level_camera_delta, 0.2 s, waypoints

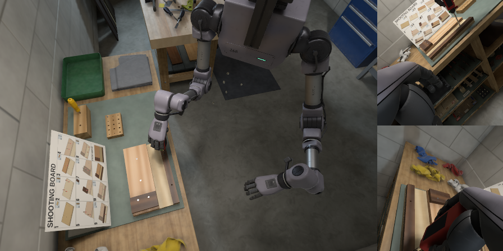R -101 908 421, 0 100 -4, -26 -4 -96, 36, tips 12 21 124, 23 71 125, 5 73 125, -13 72 122, -32 65 110. L 335 947 227, 0 100 0, 100 0 7, 88, tips 15 5 124, 25 -98 126, 5 -98 125, -15 -99 122, -38 -94 107. Base. Camera 1109, 2 87 49, 100 -2 0

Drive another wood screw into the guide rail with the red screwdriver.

R502513504502501499485t507537486i498479493m500487497r500493499l501500500 L501500501500500500501t501499500i500501500m500500500r500500500l499497499 B500500500
